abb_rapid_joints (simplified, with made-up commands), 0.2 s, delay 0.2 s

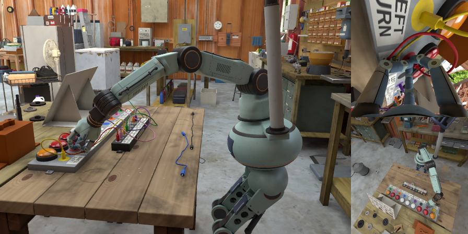R joints -36 61 52 -54 49 89, 674 336 39, 61 -24 -76, 71 -28 65, 0, tips 0 1 138, 10 3 145, -10 4 145. Torso joints 266. Base. Camera 200 1369 464, 9 -96 -27, -100 -9 1
MoveAbsJ [-35.8,60.8,52.1,-54.1,48.8,89.2], v10, fine, tool0;
g_MoveTo 0.0;
Set_thumb [0.0,0.8,138.3];
Set_index [10.0,3.4,144.9];
Set_middle [-10.3,4.2,144.8];
Set_torso [266.0];
Set_base [0.0,0.0,0.0];

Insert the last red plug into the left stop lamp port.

MoveAbsJ [-35.7,60.8,52.0,-53.3,49.0,88.5], v20, fine, tool0;
g_MoveTo 27.1;
Set_thumb [0.0,-22.1,146.7];
Set_index [19.8,11.8,147.1];
Set_middle [-20.0,11.5,147.0];
Set_base [0.1,0.0,0.0];
